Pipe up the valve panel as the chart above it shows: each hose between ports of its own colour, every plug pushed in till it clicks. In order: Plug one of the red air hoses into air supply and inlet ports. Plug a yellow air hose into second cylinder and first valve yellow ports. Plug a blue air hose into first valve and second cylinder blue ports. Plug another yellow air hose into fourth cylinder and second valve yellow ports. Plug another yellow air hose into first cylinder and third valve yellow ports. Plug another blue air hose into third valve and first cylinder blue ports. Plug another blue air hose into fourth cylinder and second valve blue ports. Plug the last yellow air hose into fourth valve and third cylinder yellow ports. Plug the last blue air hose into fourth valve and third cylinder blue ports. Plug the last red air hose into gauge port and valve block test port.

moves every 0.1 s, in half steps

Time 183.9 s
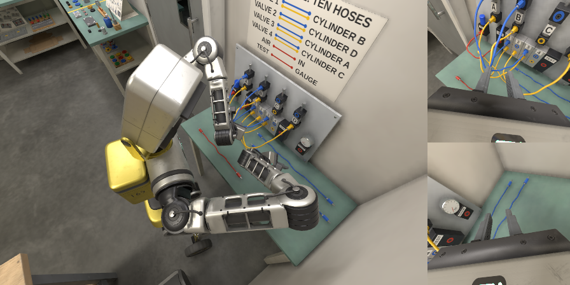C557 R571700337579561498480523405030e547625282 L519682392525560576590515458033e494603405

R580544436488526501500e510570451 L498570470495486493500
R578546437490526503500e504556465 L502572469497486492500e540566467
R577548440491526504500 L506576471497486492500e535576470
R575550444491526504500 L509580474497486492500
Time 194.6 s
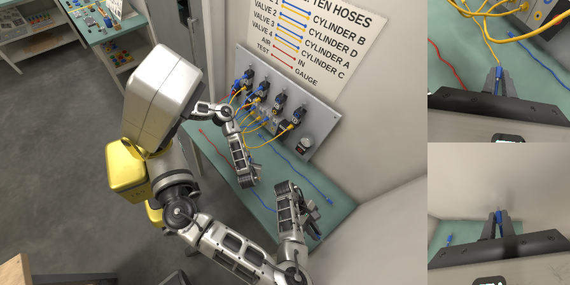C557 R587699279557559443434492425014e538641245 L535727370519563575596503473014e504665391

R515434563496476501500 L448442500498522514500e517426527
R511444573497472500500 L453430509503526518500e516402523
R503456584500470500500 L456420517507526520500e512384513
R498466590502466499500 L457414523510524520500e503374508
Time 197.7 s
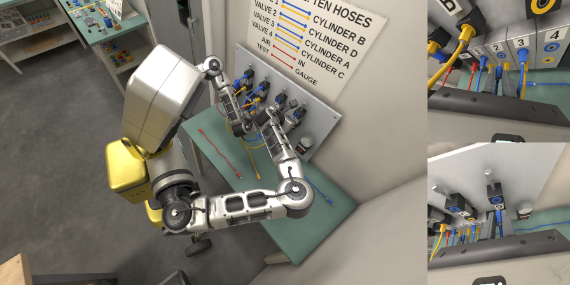C557 R576672388564561547560500420014e547628291 L547711426543551574549556433014e493636431

R507500507 L510500503
R515500511 L516498508e494510509
R517500513 L518498512e490512514
R515500511 L517500513e494514509
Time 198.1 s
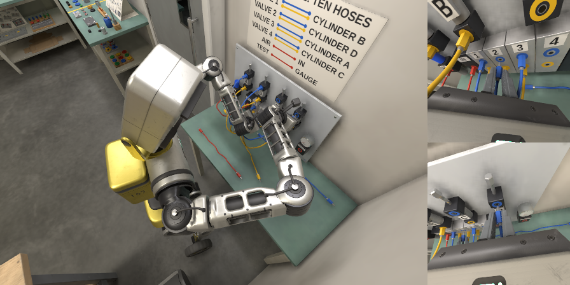C557 R578671390564561547560500420014e547629293 L549711427543551574548556433014e492638432

R514500510 L514500512
R513500511 L511500509
R509500506 L508502504
hold
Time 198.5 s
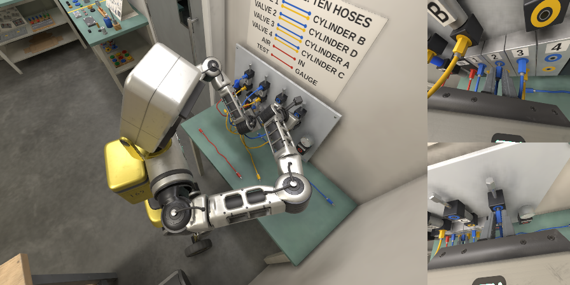C557 R580671392563562547560500420014e547629295 L551711429543551574549556433014e492639433

hold
R516500508 L511500509
R524500513 L519498516e493508510
R524500513 L523498518e489510513
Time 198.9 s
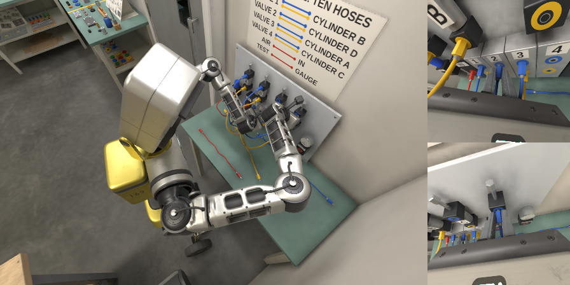C557 R581671392563562547560500420014e547629295 L552711429542552574548557433014e491640433

R528498515 L524498520e494510509
L525500521
L520498518
R511500505 L509500509
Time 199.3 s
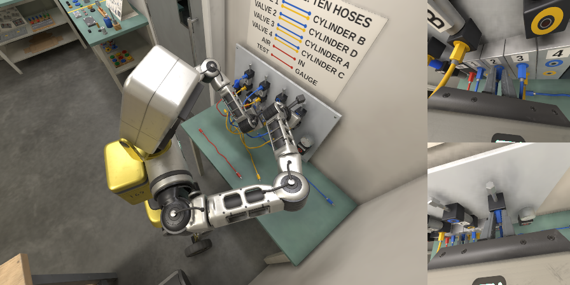C557 R582671393563563546560500420014e547629296 L554711430542552574548556433013e490642434

R504500502 L500500500502502496500
R504500502 L499500498
R504500502
hold
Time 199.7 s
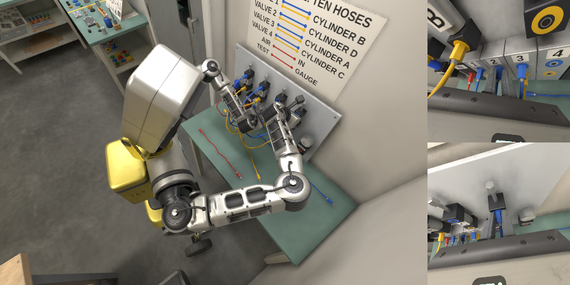C557 R582672393563562547560500420014e547629296 L554711430544551574548556433013e490642434

hold
R508500504
R513498508
R519498509
R523498511
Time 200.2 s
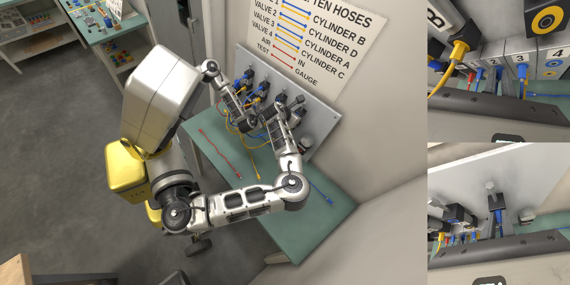C557 R582672393563563546560500420014e547629296 L554711430544551574548556433013e490642434

R524498513
hold
hold
R525496511500500500500
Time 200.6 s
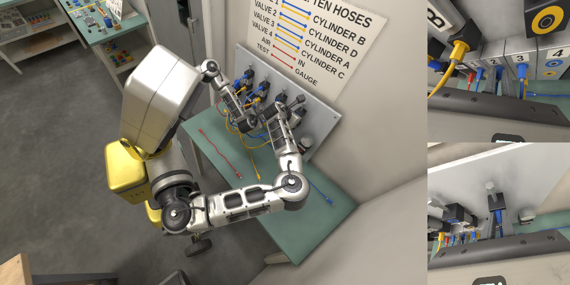C557 R582672393562564546560500420014e547629296 L554711430544551574548556433013e490642434

R525496511496500505500
R524494513496502505500
R523494511498502504500e495488513
R523494511500500500500e497492510
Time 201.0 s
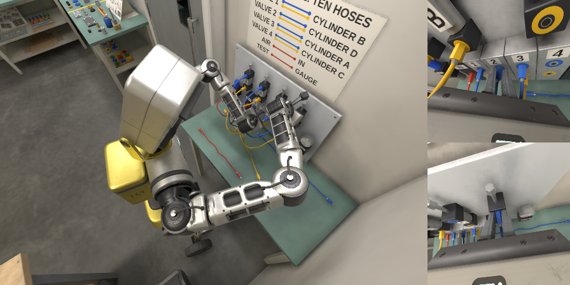C557 R582672393557571542559500420014e546627299 L554711430544551574548556433013e490642434

hold
hold
hold
R513496505
R506496498
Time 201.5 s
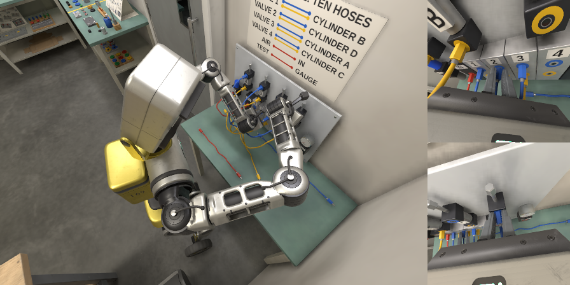C557 R582672393557570542559500420014e546627298 L554711430544551574548556433013e490642434

R502496496
hold
hold
R503496498500500500510
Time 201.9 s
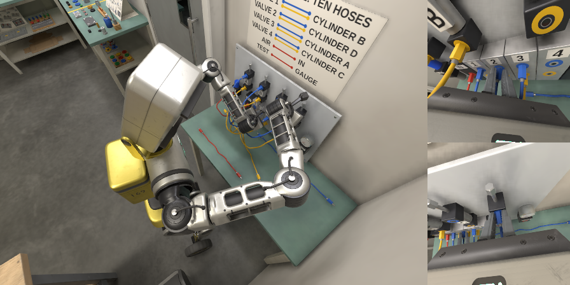C557 R582672393558569543560500420017e546627298 L554711430544551574548556433013e490642434

R503496498500500500506
hold
hold
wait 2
R495500496504502492500
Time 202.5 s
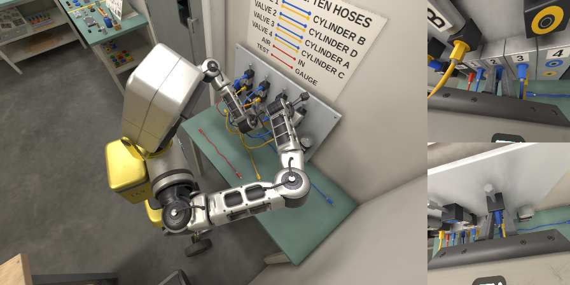C557 R583671393558569543560500420020e546627297 L554711430544551574548556433013e490642434

R488502494508502487500
R485502493509500489500
R490502493506500491500
R495502496504500495500
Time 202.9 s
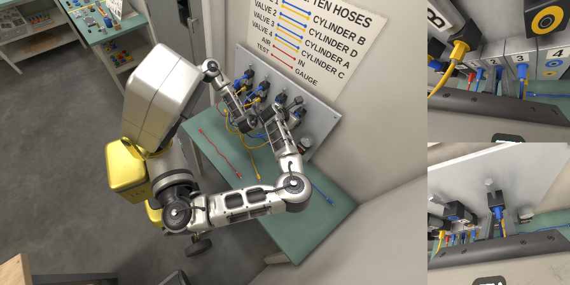C557 R580671391564562546559499419020e547628294 L554711430544551574548556433013e490642434

R497502500
hold
hold
R500500500500500500480
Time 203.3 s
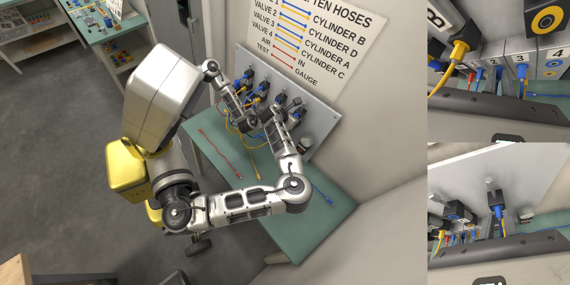C557 R580672391564561547559500419020e547628294 L554711430544551574548556433013e490642434

hold
hold
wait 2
R504500502
R508500504
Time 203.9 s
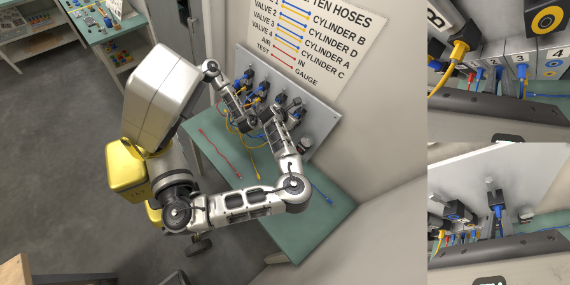C557 R580672391564561547559500419014e547628294 L554711430544551574548556433013e490642434

hold
hold
R516498508
R524498513
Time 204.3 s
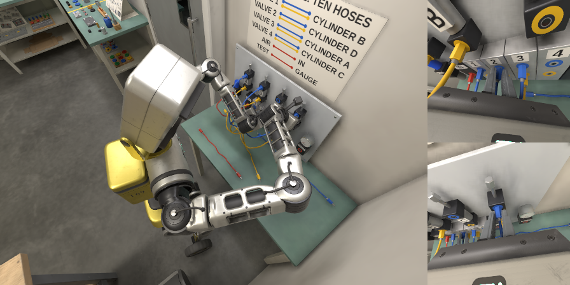C557 R580672391563562546559500419014e547628295 L554711430544551574548556433013e490642434

R532498517
R534496517
R529496513
R524498510
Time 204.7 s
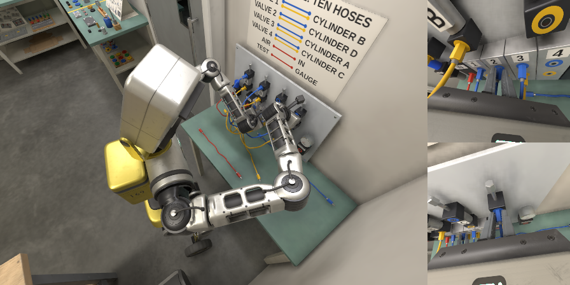C557 R582672393562563546559500420014e547628296 L554711430544551574548556433013e490642434

R515498507
R508498504
R507498503
hold
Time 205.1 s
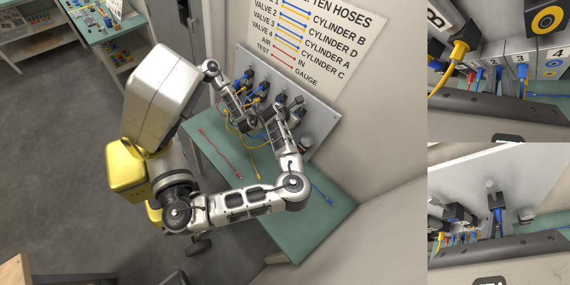C557 R582672393563562546559500419014e547629296 L554711430544551574548556433013e490642434

hold
R512498506
R516498508
R520498510
R524498513
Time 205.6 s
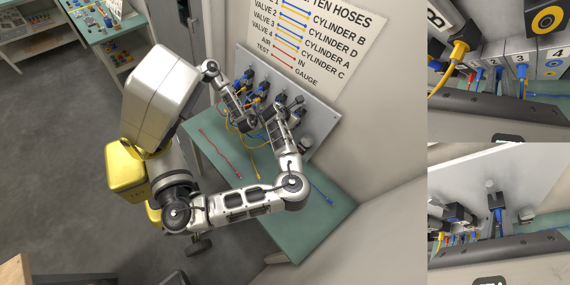C557 R582672393563563546559500419014e547629296 L554711430544551574548556433013e490642434

hold
R524498513
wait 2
R524496513500500500500
R525494514496500505500
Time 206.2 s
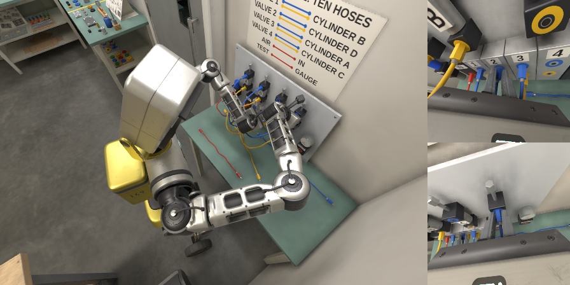C557 R582672393562565545559500420014e547628297 L554711430544551574548556433013e490642434

R524494513496502505500
R522492514497502502500
R522492514500500500500
hold
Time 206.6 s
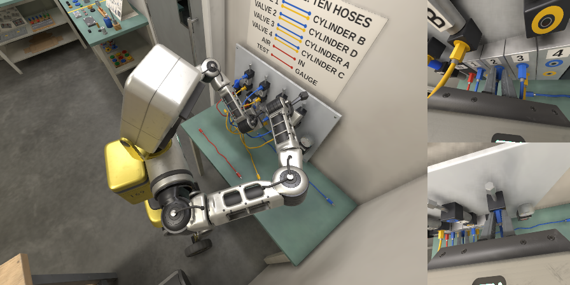C557 R582672393557571541559499419014e546627299 L554711430544551574548556433013e490642434

R521492512
hold
hold
R523492511502500499500
R523490511500500503500
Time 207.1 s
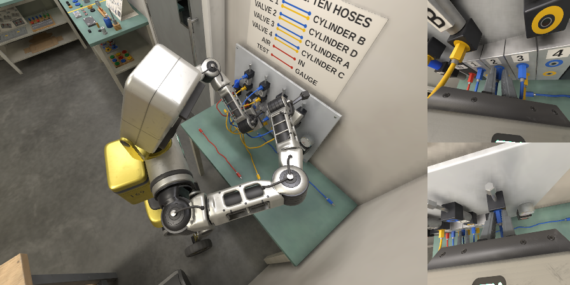C557 R582672393555573540559500420014e546627299 L554711430544551574548556433013e490642434

R524490513498500504500
R522490514497502502500
hold
R521488512504500495500
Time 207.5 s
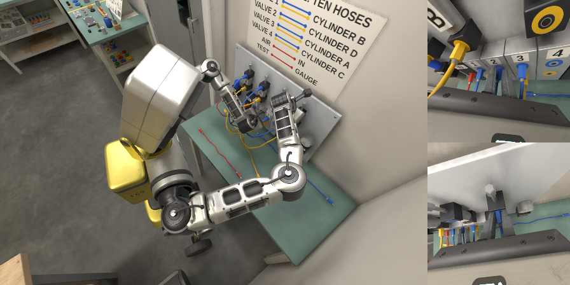C557 R582672393551578537559499419014e545627302 L554711430544551574548556433013e490642434

hold
hold
R513492505
R506494498e501490487
